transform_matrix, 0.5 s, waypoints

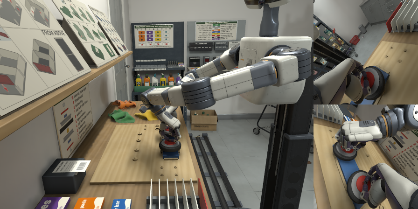R 469 -85 66, -1 1 -100, 84 54 0, 1, tips 17 35 106, 19 57 108, 6 44 63, -10 43 56, -22 42 50. L 472 65 67, 0 0 -100, 88 -47 1, 2, tips 17 -34 106, 19 -58 108, 7 -45 63, -10 -43 56, -22 -42 51. Base. Camera 550 966 522, -2 -96 -29, -100 3 -2
right matrix: -0.538 0.843 -0.006 0.469 0.843 0.538 0.007 -0.085 0.009 -0.001 -1.000 0.066; gripper: 0.001; thumb: 0.017 0.035 0.106; index: 0.019 0.057 0.108; middle: 0.006 0.044 0.063; ring: -0.010 0.043 0.056; little: -0.022 0.042 0.050
left matrix: 0.469 0.883 0.005 0.472 0.883 -0.469 -0.002 0.065 0.001 0.005 -1.000 0.067; gripper: 0.002; thumb: 0.017 -0.034 0.106; index: 0.019 -0.058 0.108; middle: 0.007 -0.045 0.063; ring: -0.010 -0.043 0.056; little: -0.022 -0.042 0.051
base: 0.000 0.000 0.000

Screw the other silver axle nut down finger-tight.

right matrix: -0.467 0.884 0.001 0.470 0.884 0.467 0.001 -0.086 0.001 0.002 -1.000 0.067; gripper: 0.000; thumb: 0.020 0.048 0.098; index: 0.021 0.043 0.099; middle: 0.006 0.045 0.063; ring: -0.011 0.042 0.056
left matrix: 0.525 0.851 0.004 0.472 0.851 -0.525 -0.002 0.066 0.000 0.005 -1.000 0.066; gripper: 0.000; thumb: 0.019 -0.049 0.098; index: 0.021 -0.044 0.099; ring: -0.011 -0.043 0.056; little: -0.021 -0.041 0.052
